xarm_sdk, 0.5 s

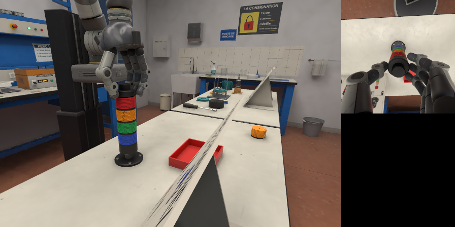R 351 -372 1102, 1 0 -100, 38 93 0, 53, tips 0 -38 176, 30 32 177, 0 38 178, -30 32 177. Base. Camera 590 -864 1191, -19 94 -29, 98 20 1
arm.set_servo_cartesian([350.7, -372.3, 1101.8, 180.0, 0.3, 157.9])
arm.set_gripper_position(297)
arm.move_thumb(0.0, -38.2, 175.9)
arm.move_index(30.3, 31.7, 177.5)
arm.move_middle(0.0, 38.3, 178.2)
arm.move_ring(-30.3, 31.8, 177.4)
base.move(0.0, 0.0, 0.0)

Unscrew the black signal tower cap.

arm.set_servo_cartesian([351.0, -371.1, 1102.2, 180.3, 0.2, 176.7])
arm.set_gripper_position(317)
arm.move_thumb(0.0, -41.0, 175.9)
arm.move_index(30.3, 34.5, 177.5)
arm.move_middle(0.0, 39.4, 178.2)
arm.move_ring(-30.3, 34.5, 177.4)
